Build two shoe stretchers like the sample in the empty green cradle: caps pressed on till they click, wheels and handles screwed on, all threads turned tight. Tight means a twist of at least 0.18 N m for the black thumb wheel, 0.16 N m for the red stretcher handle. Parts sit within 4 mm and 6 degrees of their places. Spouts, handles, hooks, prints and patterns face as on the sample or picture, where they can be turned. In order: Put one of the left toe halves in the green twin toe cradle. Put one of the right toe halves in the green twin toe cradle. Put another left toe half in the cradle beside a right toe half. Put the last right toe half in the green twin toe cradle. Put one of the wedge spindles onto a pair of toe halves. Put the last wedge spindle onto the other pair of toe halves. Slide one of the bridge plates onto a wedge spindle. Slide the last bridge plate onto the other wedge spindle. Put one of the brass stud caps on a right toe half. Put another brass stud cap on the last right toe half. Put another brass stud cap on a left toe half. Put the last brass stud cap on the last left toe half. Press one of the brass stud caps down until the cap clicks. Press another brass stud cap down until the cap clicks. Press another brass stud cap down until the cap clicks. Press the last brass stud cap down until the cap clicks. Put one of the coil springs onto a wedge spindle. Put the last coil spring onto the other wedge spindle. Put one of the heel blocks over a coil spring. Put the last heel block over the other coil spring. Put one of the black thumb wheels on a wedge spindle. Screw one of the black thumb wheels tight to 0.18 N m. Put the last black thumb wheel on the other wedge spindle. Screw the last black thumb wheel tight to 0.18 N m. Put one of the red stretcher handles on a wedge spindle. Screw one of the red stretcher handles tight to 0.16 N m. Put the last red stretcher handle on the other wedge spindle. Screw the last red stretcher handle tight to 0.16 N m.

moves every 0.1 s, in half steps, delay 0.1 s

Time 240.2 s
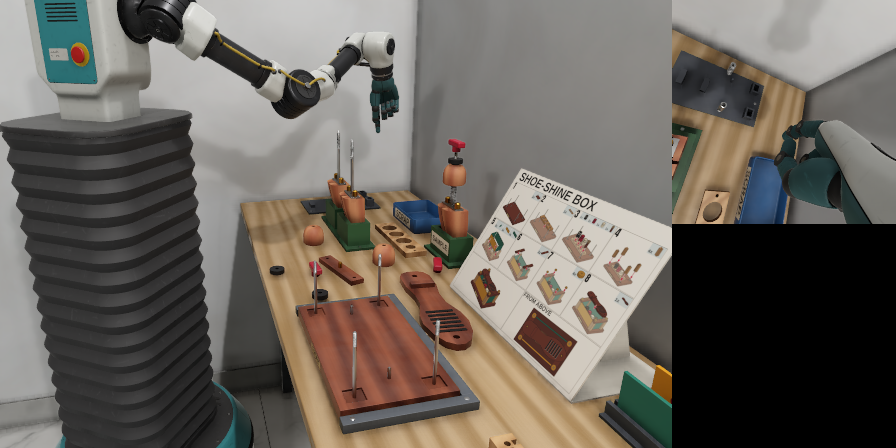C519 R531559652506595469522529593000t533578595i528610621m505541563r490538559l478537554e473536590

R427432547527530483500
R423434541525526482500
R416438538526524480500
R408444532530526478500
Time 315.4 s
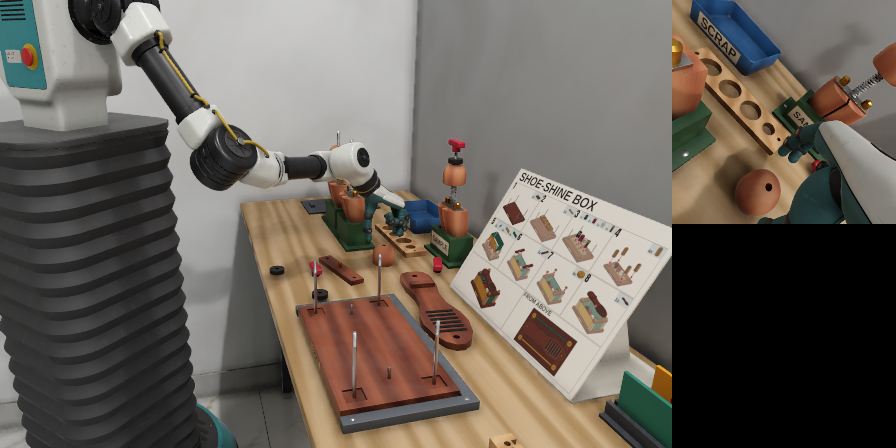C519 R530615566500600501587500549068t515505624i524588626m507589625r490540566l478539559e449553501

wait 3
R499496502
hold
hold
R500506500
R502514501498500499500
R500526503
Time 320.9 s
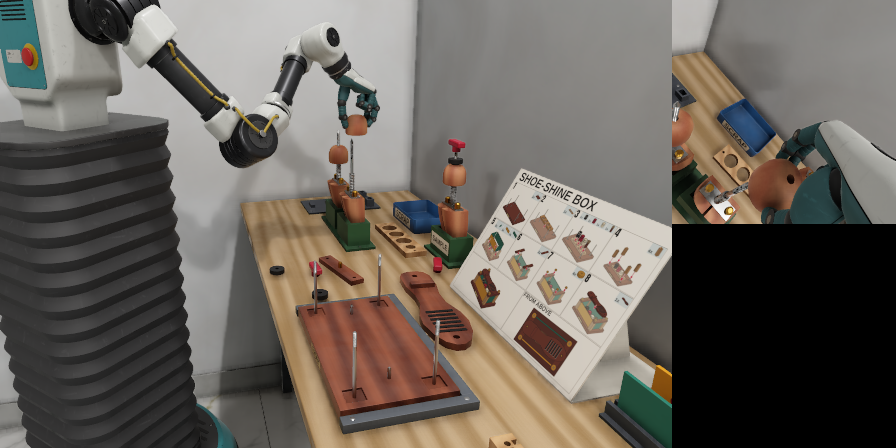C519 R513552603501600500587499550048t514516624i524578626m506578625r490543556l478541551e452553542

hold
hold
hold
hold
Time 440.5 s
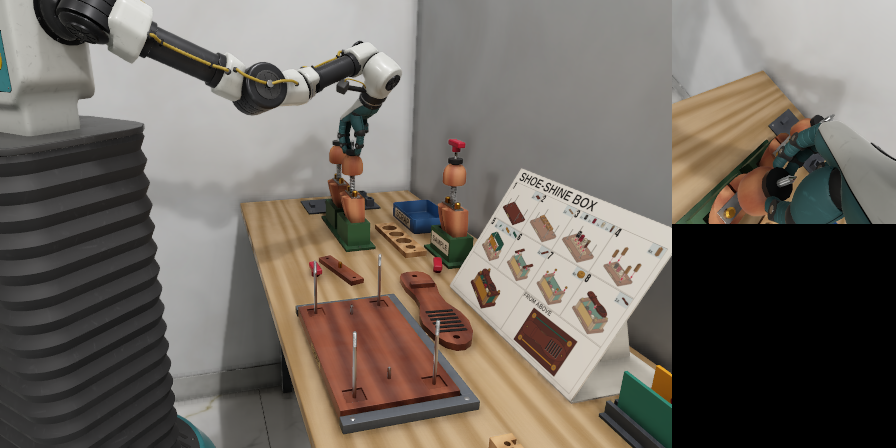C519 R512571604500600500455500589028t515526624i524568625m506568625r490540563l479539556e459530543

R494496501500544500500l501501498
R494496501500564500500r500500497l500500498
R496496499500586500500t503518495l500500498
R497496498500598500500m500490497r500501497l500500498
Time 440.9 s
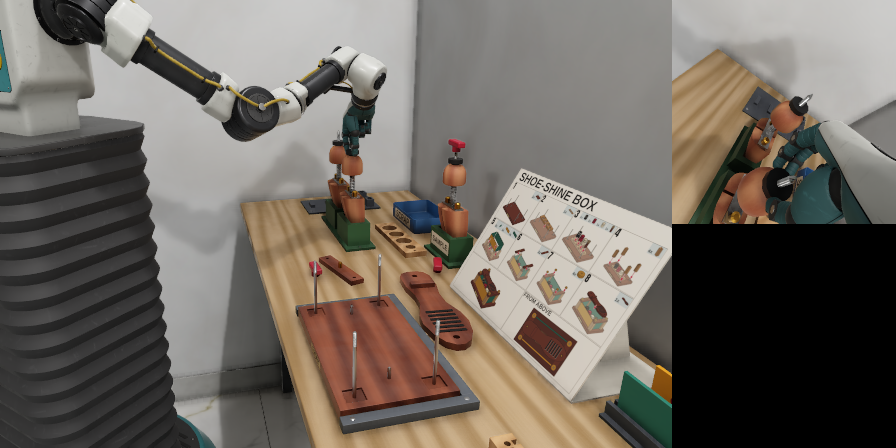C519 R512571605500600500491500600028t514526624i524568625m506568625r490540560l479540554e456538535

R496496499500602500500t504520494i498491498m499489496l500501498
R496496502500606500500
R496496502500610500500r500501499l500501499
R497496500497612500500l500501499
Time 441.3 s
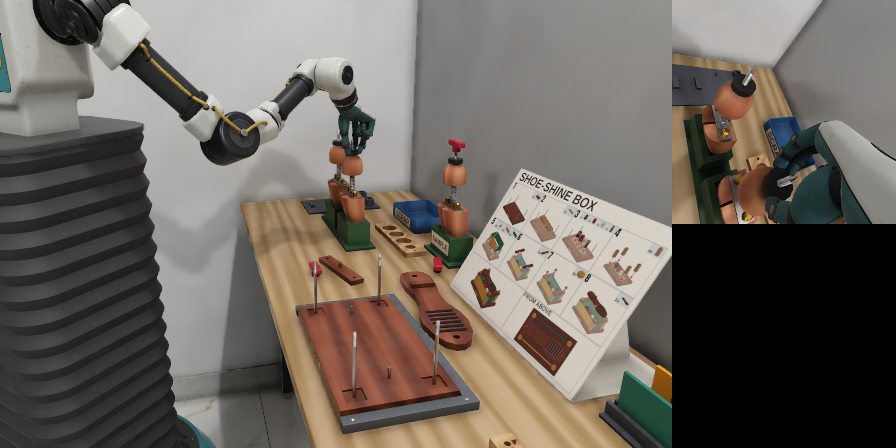C519 R512571604500600500562500578027t515526624i524569625m505568625r490541557l478541552e446550532

R497496500497614500500
R497496500497614500500r499501499
R497496500497614500500
R497496500497610500500
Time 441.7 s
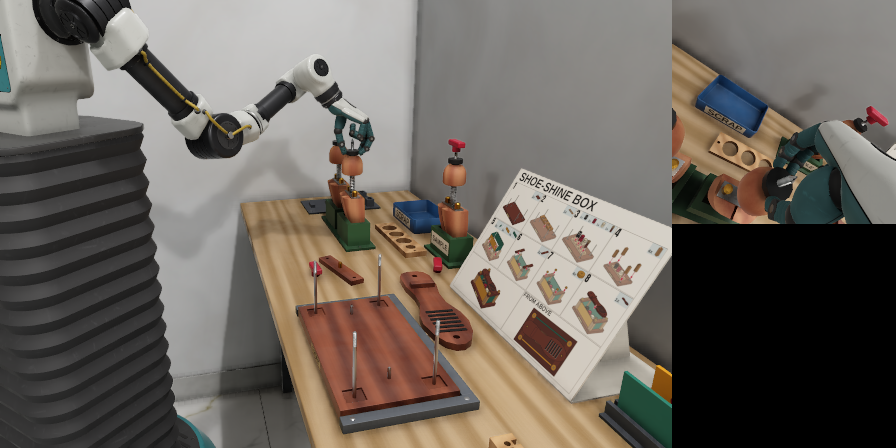C519 R512571604499600501600501496027t515526624i524569625m505568625r490542556l478542551e434550551

R494496501497608500500
R494496501497600500500
R496496499497578500500
R497496500497562500500
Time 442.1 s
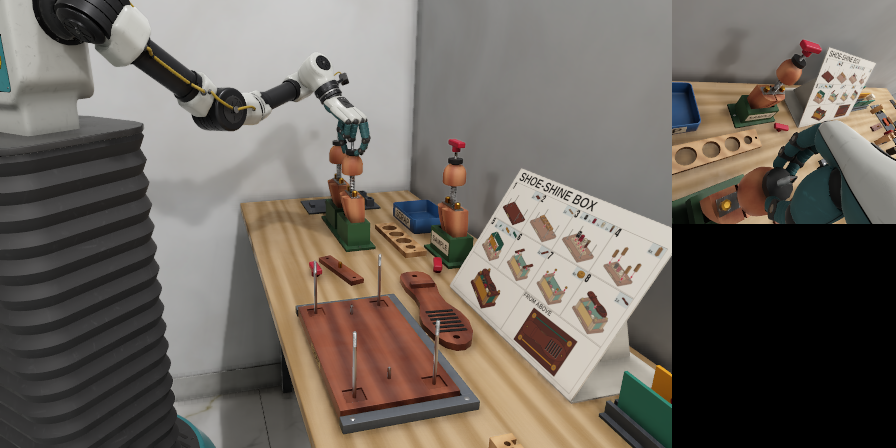C519 R512571605500600500574500432027t515526624i524569625m505568625r490542556l478542551e436536566

R497496500499556502500
R496496499500548500500t501513497i499494499m500493498
Rt500503500i500498500m500498500
Rt500498500i500502500m500501500
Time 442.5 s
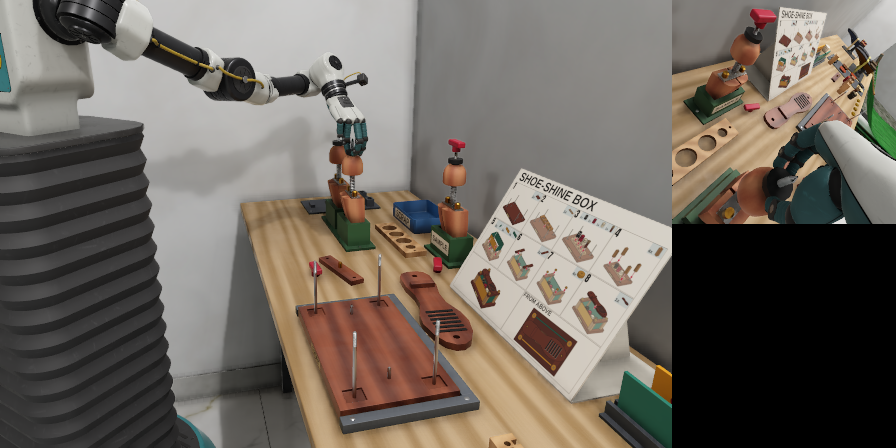C519 R512571605500600500549500413028t514525624i524569626m505568625r490542556l478542551e440522572

Rt501497500i500504500m500503500
R497496498t501494500i500506500m500506500r500500501l500500501
Rt501494500m500506500r500500503l501498503
Rt500497500i500502500m501503500r500499503l501497504
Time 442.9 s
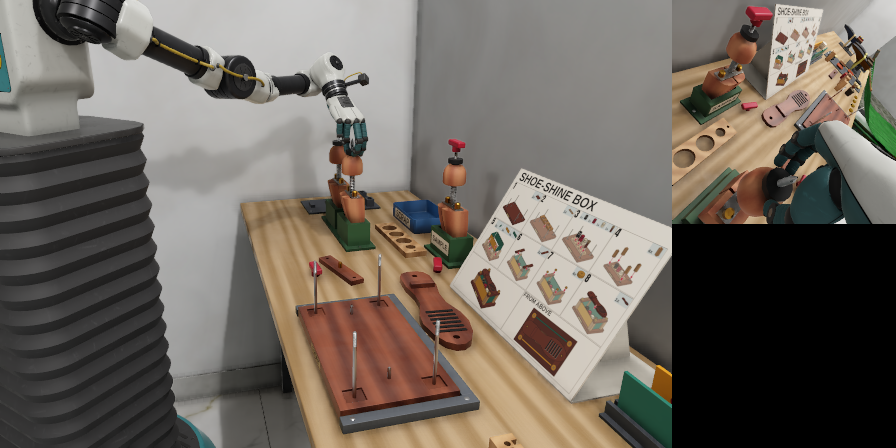C519 R512571605500600500549500413040t515519625i524575626m505574626r490542558l478541552e440523572

R496496499500492500500t500499500m501501500r500498507l500499504
R496496499500470500500r500499505l500499503
R496496499500452500500r500500504
R497496498501444498500r500500502l501500502
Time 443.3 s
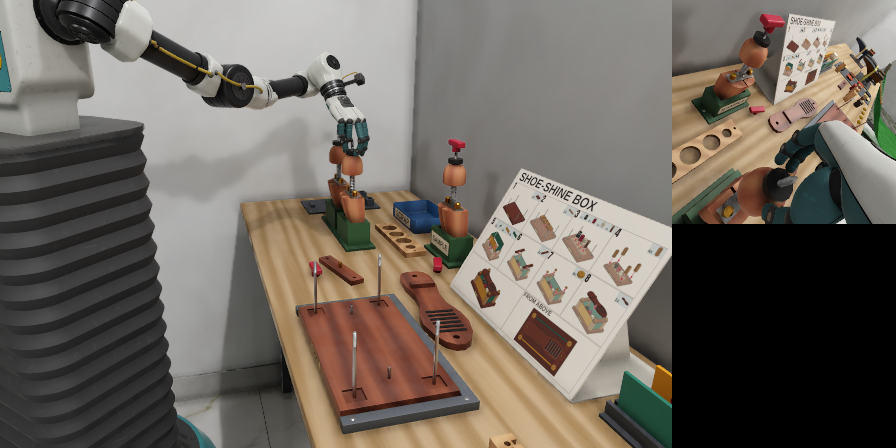C519 R512571605499600500565500424042t515518625i524575626m506575626r490540564l478539557e437531568

R497496498501436498500r500500502
R496498499500418500500l500500502
R497498500500400500500
R498496499501392498500l500500501
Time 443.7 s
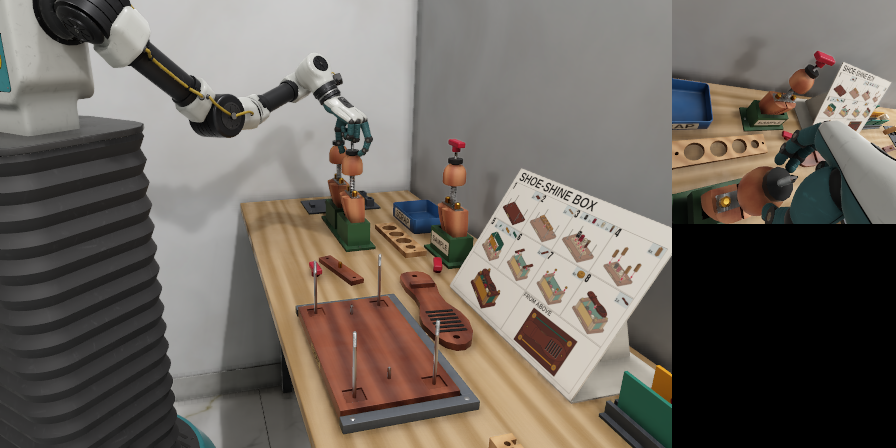C519 R512571605499600500596500473042t515518625i524575626m506575626r490540566l478539559e433546557

R497494498501392498500l501500501
R497496498500392500500
R497496500500394500500
R497496500500392500500
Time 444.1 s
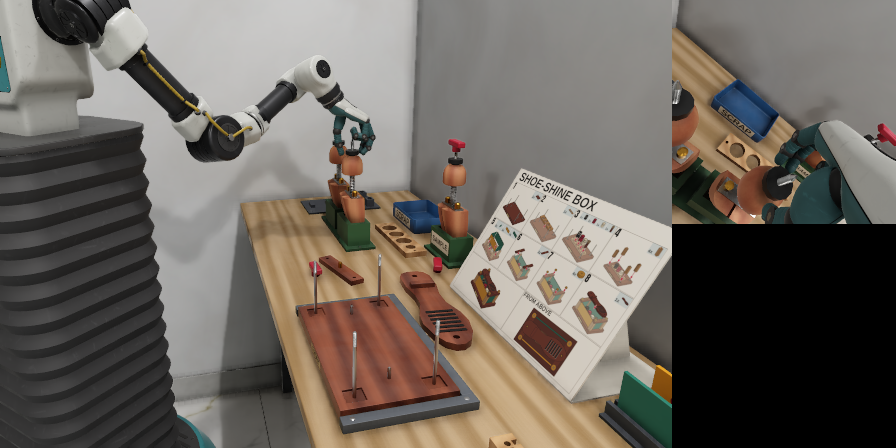C519 R512571604500600499587500550042t515518625i524575626m506575626r490540566l479539559e438553540

R497494500502392501500
R497494500502392501500
R498494499502402501500t500509500i500494500m500491500
R498494499502432501500t500511500m500489500
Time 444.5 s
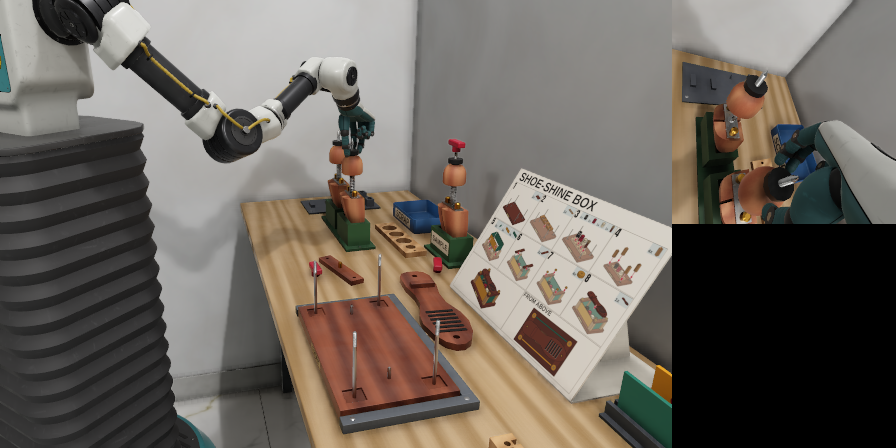C519 R511571604501600499527501596038t515520625i524574626m506573626r490540566l479539559e450547531

R497494500503462502500t500505500i500494500m500494500
R497496500502488501500t500499500i500494500m500500499
R498496499500514500500t500509498i499496499m500494498
R497496498499552502500t501521494i498493498m500489496r500500497l500500498
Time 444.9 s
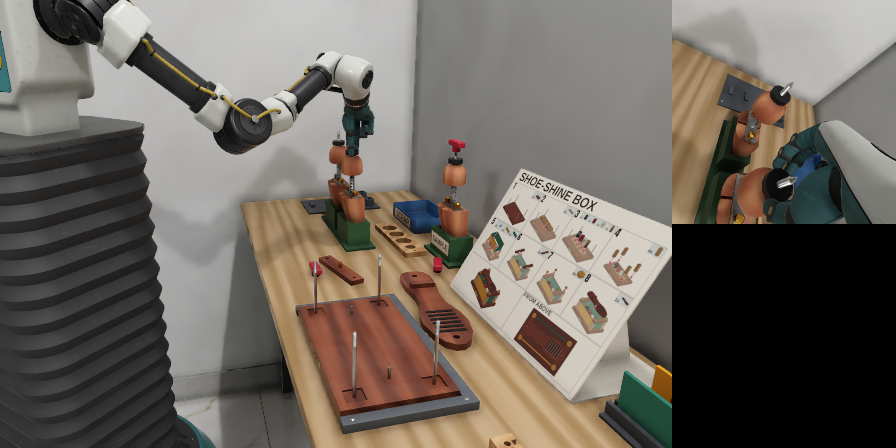C519 R512571605501600500515500599029t515523625i524567626m506568626r490540566l479539559e452545531

R496498499499582502500t502523493i498493497
R497496500500594500500i499492498m499489496r500500497l501500497
R497496500500596500500t503522494i499491498m499488496r500500497
R497496500498598499500t503525492i499489497m499485495l501501498
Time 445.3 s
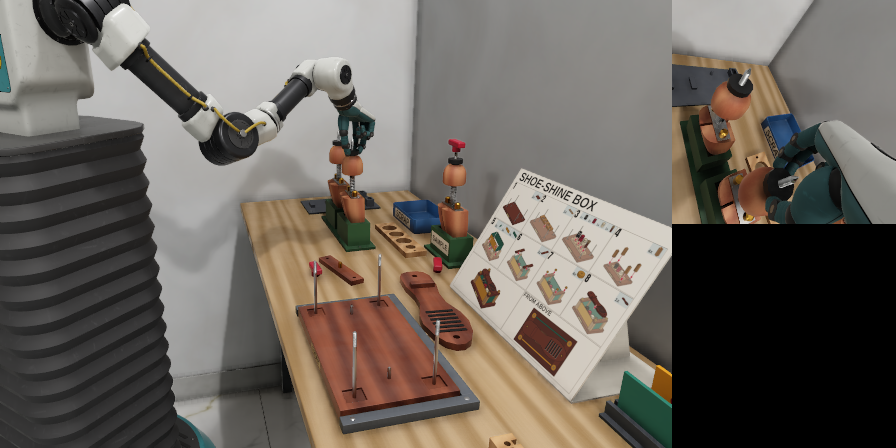C519 R512571605499600500571500570027t514526624i524568625m506569626r490540562l479539556e442552535

R497496500498586499500t504527491i498488497m499484494r500500497l500500498
R497496498498550499500t505526491i498489497l500500498
Rt506525492i498490497m499485494r500501497l500500498
Rt507524492i498491497l500501498
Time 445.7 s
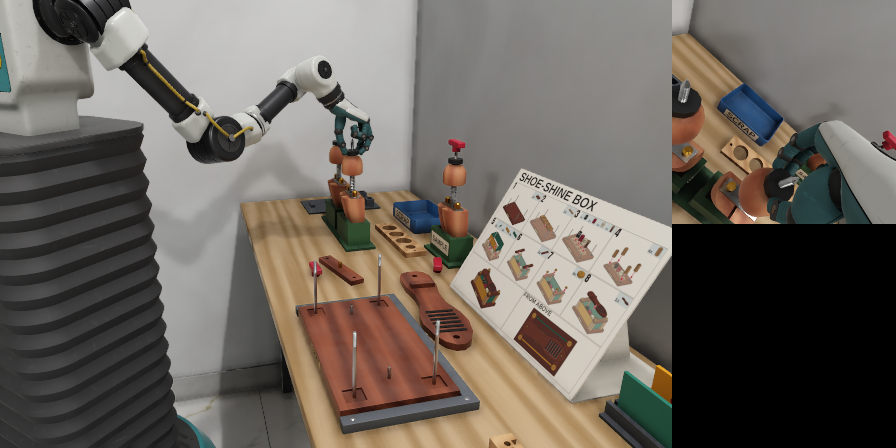C519 R512571605500600500593500537027t513526624i524567625m506569626r490540559l479540554e436553542

Rt507523493m500486495r500501497l500501498
R498496499500508500500t506522493l500501498
R497496500500534500500i498491498r500501498
R497496500500556500500l500501499
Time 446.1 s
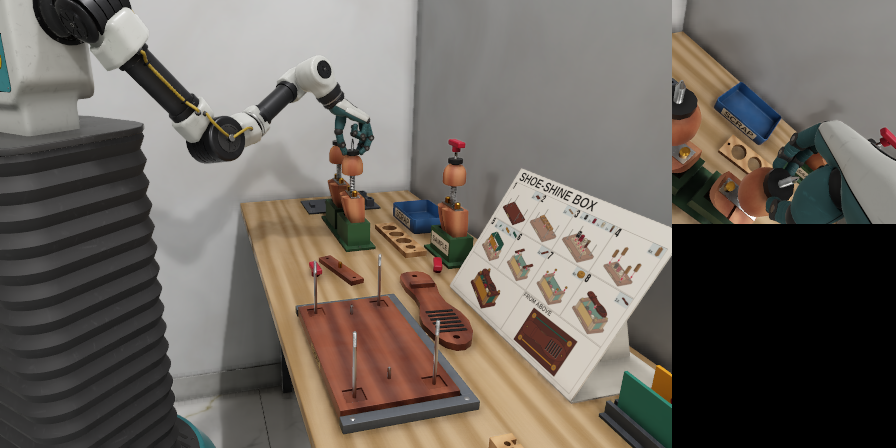C519 R512571605500600501596500527027t514526624i524567625m506569626r490541556l478541551e435553545

R497496500498556499500
R497496500497544500500
R497496498500524500500t509522494r499501500
R496496499500508500500t509521494m500490496
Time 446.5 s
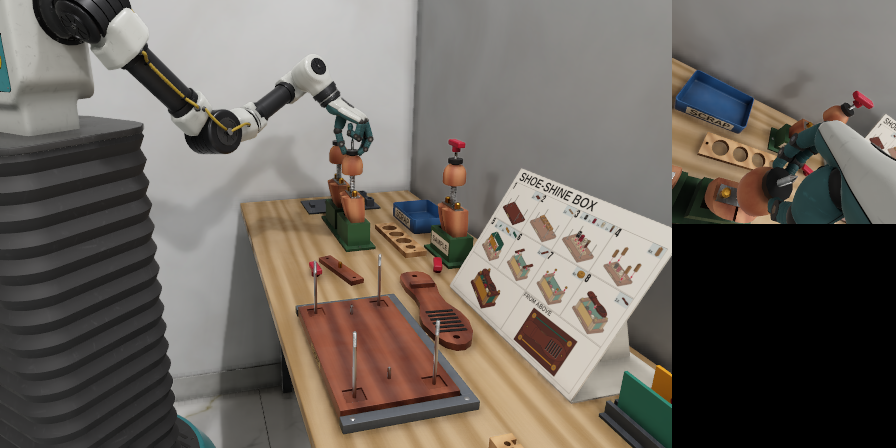C519 R512571605500600500600500496025t512526624i524567625m506566625r490542556l478542551e433550552

R496496499500502500500
R497496500t509520494
R497496500500508500500t508519495m499491497
R497496500500534500500t509519495m499492497
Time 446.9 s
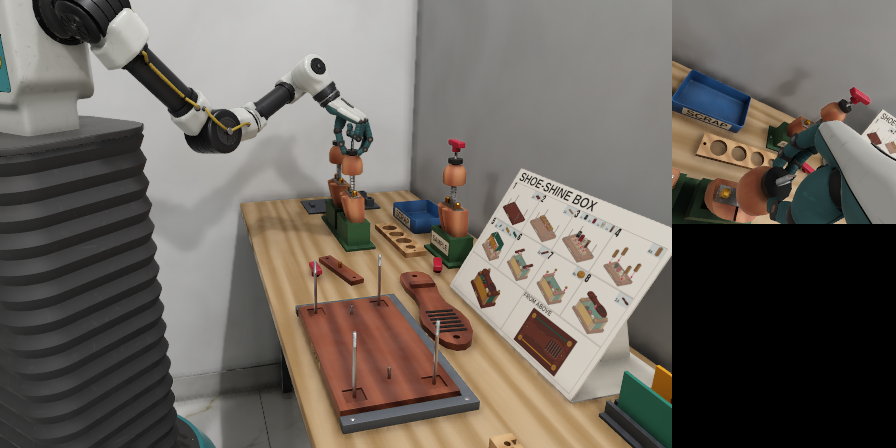C519 R512571604500600500600500494025t513526624i524568625m506566625r489543556l478542551e433550552

R497496500500556500500i498491497
R497496500500558500500
R496496502500546500500
R497496500500524500500t512520494
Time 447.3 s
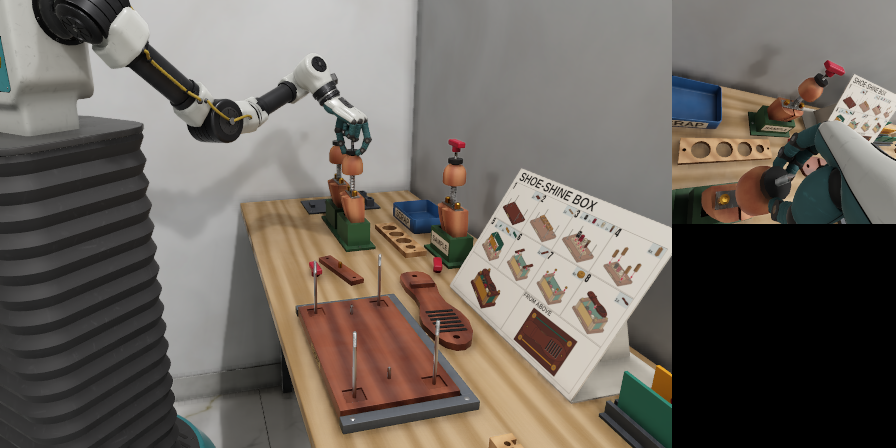C519 R512571605500600500591500459025t511527624i524568625m506566625r489543556l478542551e433544560

hold
hold
Rt509513497i499493498m500494498
Rt502503500i500498500m500499500
Rt500498500i500501500m500502500
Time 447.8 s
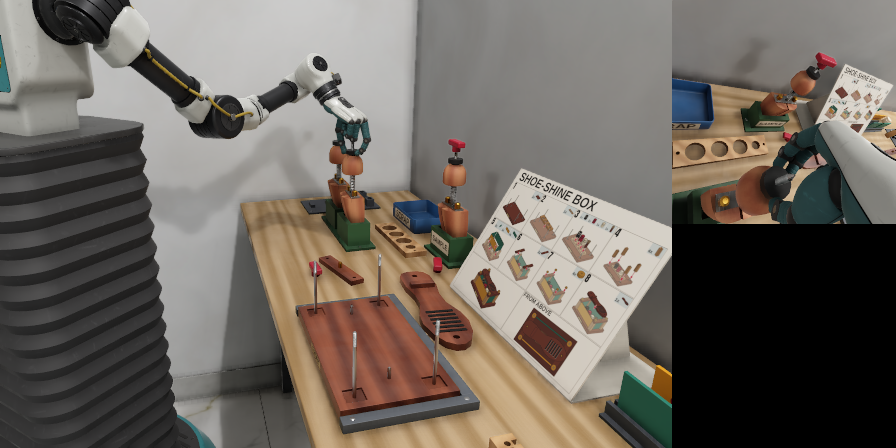C519 R512571605500600500590500456025t511527624i525568625m506566625r489543556l478542551e434543560

Rt500496500i499504500m500504500
R497496500t502494500i499506500m500507500r500500501l500500501
Rt504494500i499506500m500506500r500499502l500498504
Rt504497500i500502500r500498506l500499503
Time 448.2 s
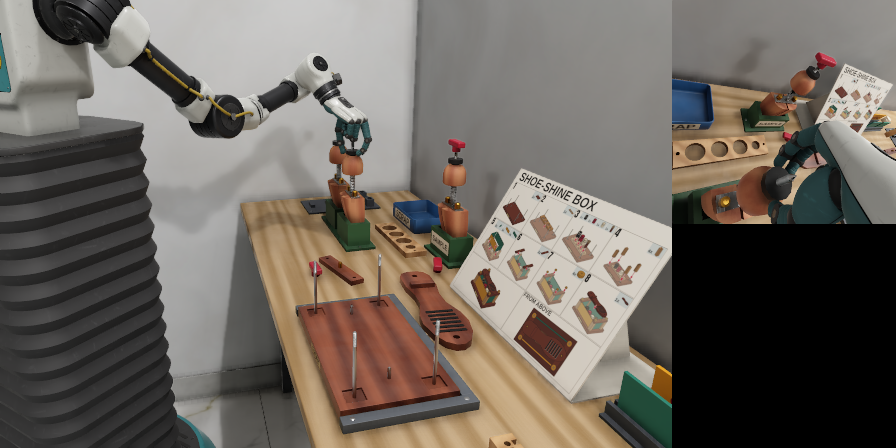C519 R512571605500600500590500456036t511521624i524573625m506572625r490543557l478542552e434543560

Rm500501500r500499504l501498505
Rl501500503
Rr500500502l500501503
Rl500500502
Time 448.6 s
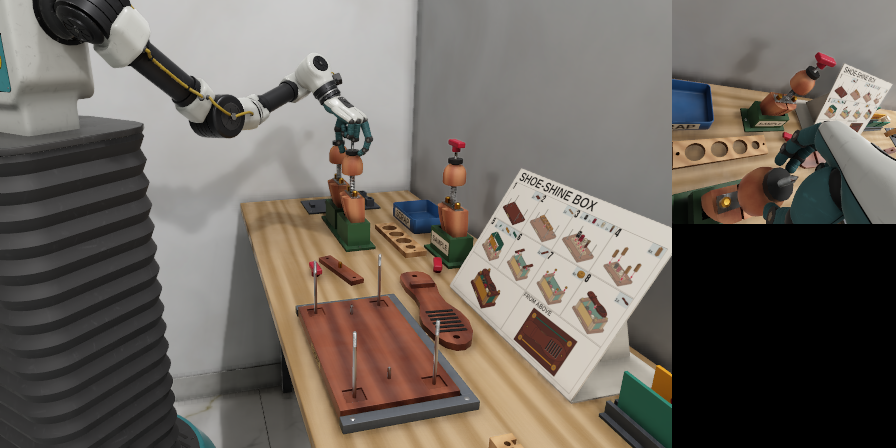C519 R512571605500600500590500456040t514519624i524574625m506574625r490541561l478540557e434543560

Rr500500502
Rr500500502
Rt501499500i500501500m500501500r500500502l501500501
R498496499500494500500l501500501
R498496499500482500500r500500501
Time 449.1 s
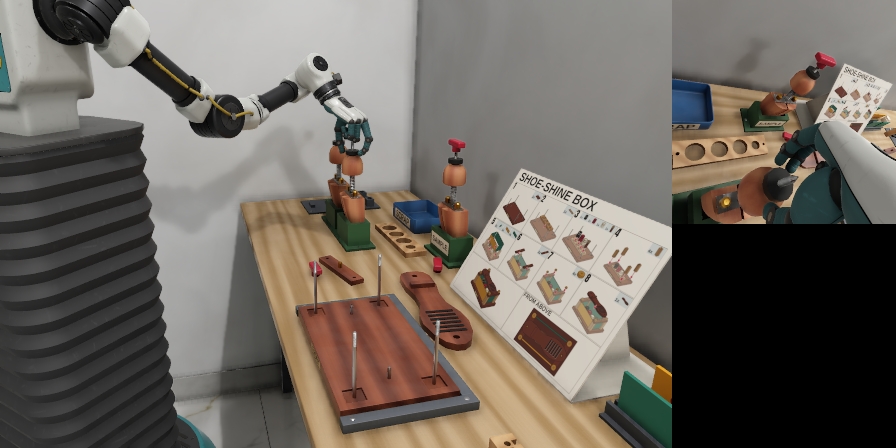C519 R512571605500600500590500457041t515519624i524575625m506575625r490541565l478540559e434543560

R497498498500464500500r500499501l500499501
R497498498501448498500
R497496498501440498500
R496494499500444500500t500508500i500492500m500492500
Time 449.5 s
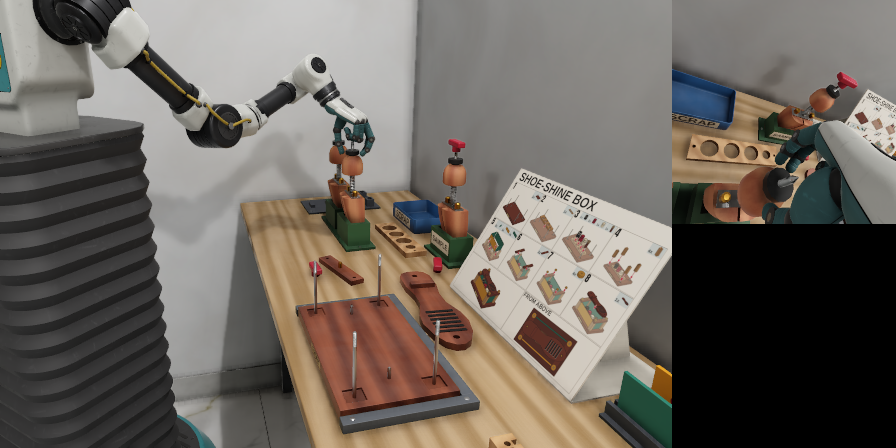C519 R512571605500600500600500490041t515519624i524575625m506575625r490540566l478539560e433549553

R497494500500456500500t500504500i500498500m500498500l501500499
R497496500500472500500t500500501i500499500m500499500l501500500
Rt500503500i500495500m500495500
R497498500500502500500i500495500m500495500
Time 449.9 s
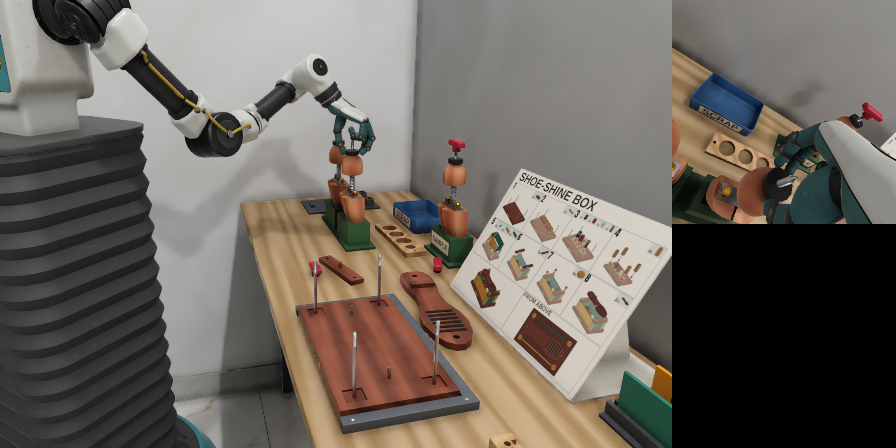C519 R512571605500600500599500513034t515522625i524571625m506571625r490540566l479539560e434551548

Rt500505500i500495500m500495500
Rt500507499i499497499m500497499l500500499
Rt502518495i498492498m500492497r500501498l500500498
Rt503529490i498487496m500487494r500500497l501500497
Rt503529490i498486496m500486494
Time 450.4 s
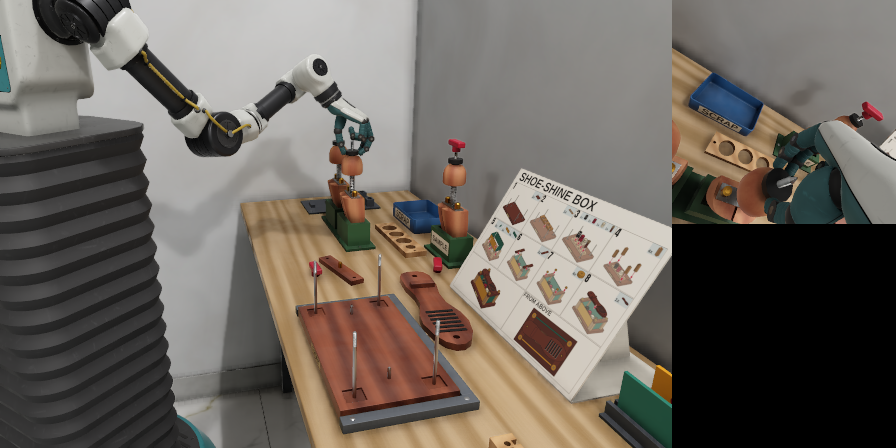C519 R512571605500600500599500511027t515525624i524568625m506567625r490540564l479539558e434551549

Rt503529490i498484495m499485494r500500497l501501497
Rr500500497
Rm499486495l500500498
Rt503527491i498485496m500487495r500501497l500500498
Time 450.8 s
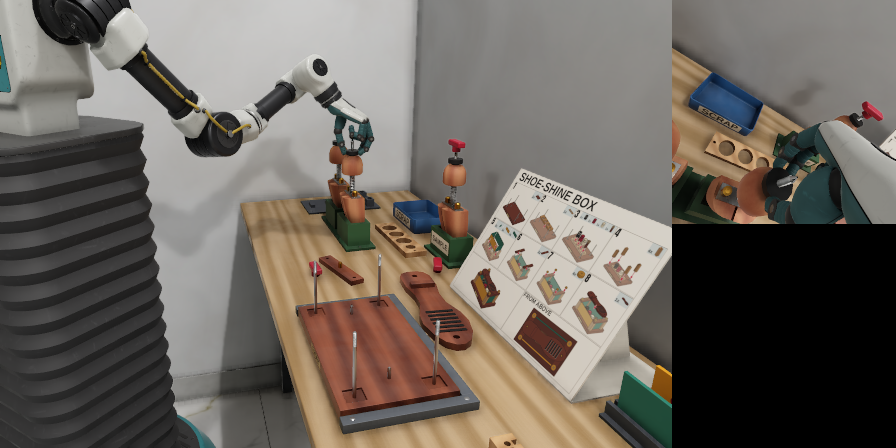C519 R512571605500600500599500511026t515526624i524568625m505566625r490540560l479539555e434551549

Rt503526491i498486496m501488495l500500498
Rt502525492m501489496r500501497l500501498
R498496499501502498500t502524492i498487496l500501498
R498496499501520498500t502523493i498488497m500490496r500501498
R498498499500546500500t501516496i499491498m500493498l500501499
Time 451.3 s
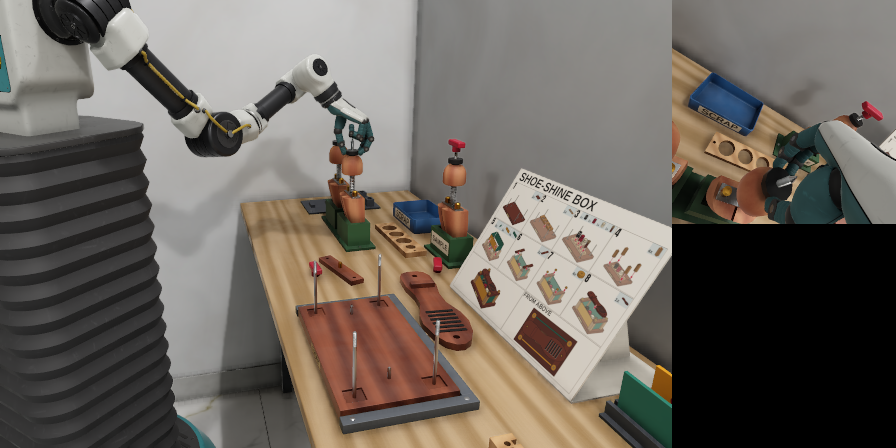C519 R512571604500600500600500509027t515525624i524568625m506567625r490541557l478540552e434551550

R499498502500556500500r500501499l500501499
R499498502498552499500t504517496m500492497r500501499l500501499
R498496499498534499500t507519495i498490497m499490496
Rt509521494
